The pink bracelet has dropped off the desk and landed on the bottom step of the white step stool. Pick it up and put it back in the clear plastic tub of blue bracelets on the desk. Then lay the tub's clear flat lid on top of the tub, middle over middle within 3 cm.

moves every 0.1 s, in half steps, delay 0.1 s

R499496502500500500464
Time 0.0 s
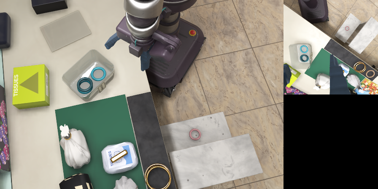C569 R499707360500600501585500448116e511593406

R506506500497498501500
R517524499494492500500
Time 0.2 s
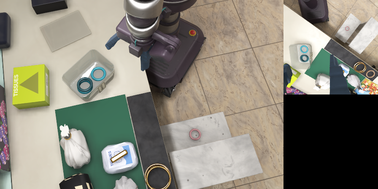C569 R498707360500600501586500448108e511593406

R530548498491486501500
R543570498487480502500
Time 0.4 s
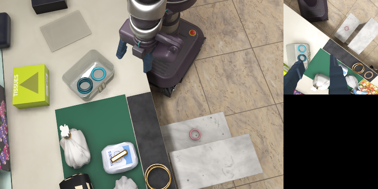C569 R501711359500600498588499452080e512594406

R554586497485478501500
R556586496482476502500
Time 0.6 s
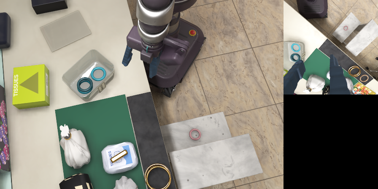C569 R506720359500600493591497459080e515598405

R556590496482474502500
R556588498482476502500
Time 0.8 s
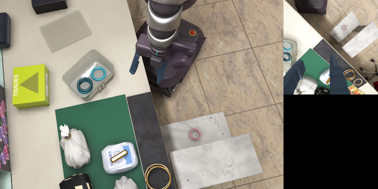C569 R512730357500599487595496468080e519603403

R554590495480476502500
R556590498480476502500
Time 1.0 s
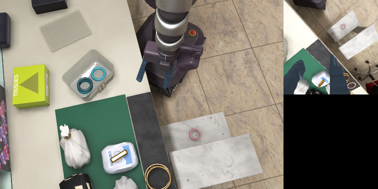C569 R519741357500598482597496477080e522609401

R556588496482478502500
R558592496483478501500
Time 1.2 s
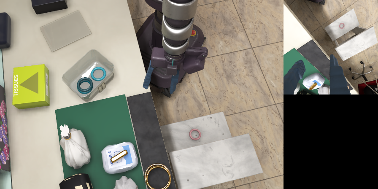C569 R525751356501597475599495487080e524617399

R556592496483478501500
R556592498485480501500
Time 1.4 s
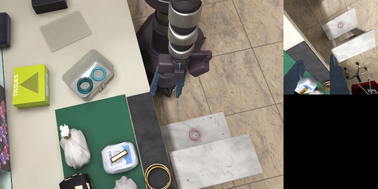C569 R531761355503595470600496495080e527626396

R556592496485482499500
R554592495485484499500
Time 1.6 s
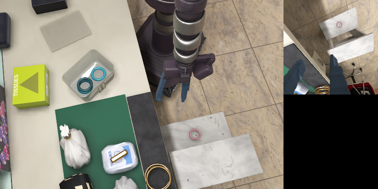C569 R537772354504594467600497503080e530637393

R552594496487484500500
R554594497489486501500e527608490
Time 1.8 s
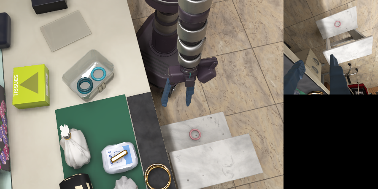C569 R543783353506593463600497509080e533648391

R554594497489488501500
R548592495489490501500
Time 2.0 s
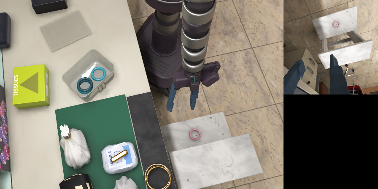C569 R549793352508592460599498514080e537659389

R549592498492490499500
R551594498492492499500
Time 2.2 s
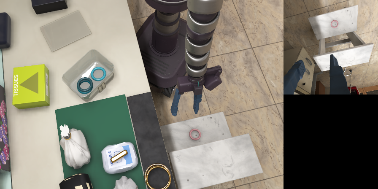C569 R554804351509590458598499518080e542671389

R551590494492492499500
R549590498494492500500
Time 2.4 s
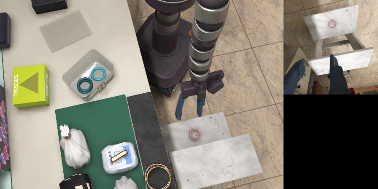C569 R560815351510590457598499521080e549682389

R540574499494494500500
R529550501494496498500
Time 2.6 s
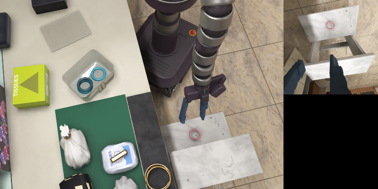C569 R565825350511589455597500524080e555693391

R515526501496498499500
R506508502
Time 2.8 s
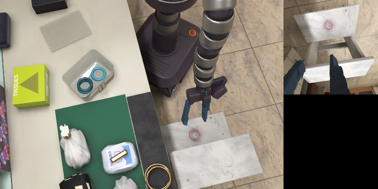C569 R567830350512588454597500525080e558700393

hold
hold
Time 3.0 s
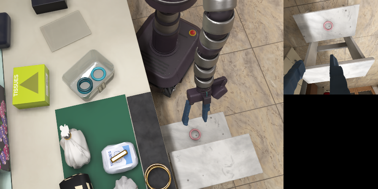C569 R568830349512588454597500525080e559702393

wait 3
R497494501
hold
